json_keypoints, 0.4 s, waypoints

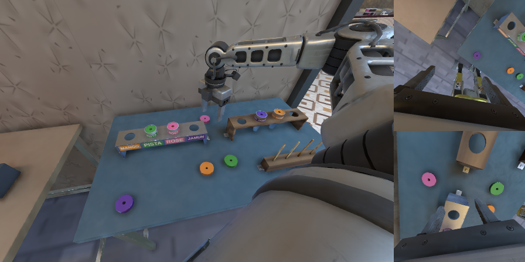R 427 -343 148, 0 1 -100, -99 -11 0, 70. L 357 188 351, 0 0 -100, 0 -100 0, 110. Base. Head -35 46. Camera 106 -47 493, 57 -40 -72, -57 -82 0
{"right": {"points": [426.6, -343.5, 268.3, 472.0, -338.0, 148.5, 382.1, -347.5, 148.2]}, "left": {"points": [357.1, 188.0, 471.4, 357.0, 122.9, 351.4, 356.9, 252.9, 351.3]}, "base": [0.0, 0.0, 0.000], "head": [-0.612, 0.801]}

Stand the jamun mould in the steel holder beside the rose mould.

{"right": {"points": [358.9, -494.9, 260.5, 403.9, -489.8, 140.5, 313.9, -499.3, 140.5]}, "left": {"points": [357.3, 187.8, 471.3, 357.3, 122.8, 351.4, 357.2, 252.8, 351.3]}, "base": [-0.1, 0.0, 0.000]}
